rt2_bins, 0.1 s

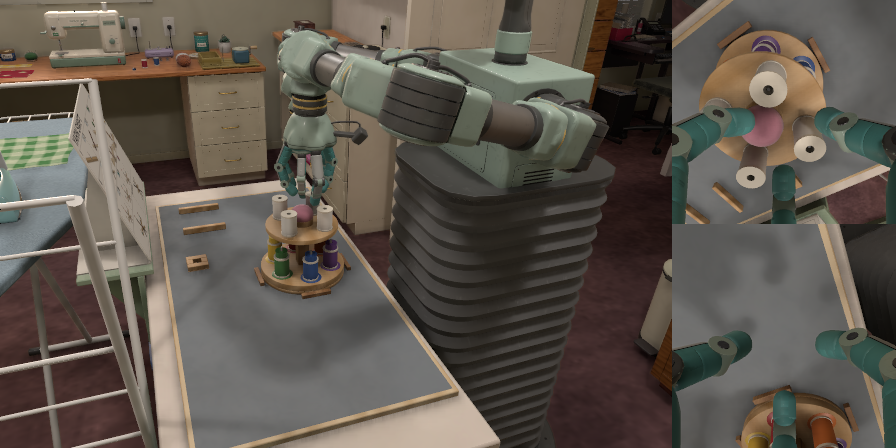R 391 -192 112, 0 0 -100, -59 81 1, 51, tips 0 -33 146, 29 17 146, -29 17 147. L 447 31 208, 0 0 -100, 5 100 0, 48, tips 0 32 147, 27 -16 147, -27 -16 146. Base. Camera 723 910 638, -31 -82 -48, -94 34 2

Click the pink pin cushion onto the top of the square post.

0 128 128 128 128 128 128 163 128 128 128 128 128 128 128 128 128 124 145 131 128 128 122 162 128 128 128 128 128 128 128 128 128 128 128 128
